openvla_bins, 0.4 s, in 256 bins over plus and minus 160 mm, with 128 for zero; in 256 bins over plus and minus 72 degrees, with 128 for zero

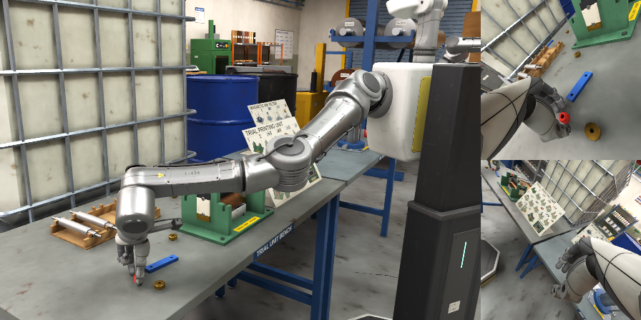R 802 -262 1759, -2 96 26, -99 -6 16, 34, tips 14 26 134, 25 76 136, 7 76 136, -11 76 131. L -244 272 965, -2 97 26, 41 24 -88, 32, tips 15 -28 134, 26 -76 136, 7 -76 135, -11 -43 71. Base. Camera 539, 2 -97 -26

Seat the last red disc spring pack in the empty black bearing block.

128 128 128 128 128 128 83 128 128 128 128 128 128 128 128 128 128 128 128 128 129 128 128 128 128 68 128 129 129 128 130 128 128 130 128 128 128 129 128 128 128
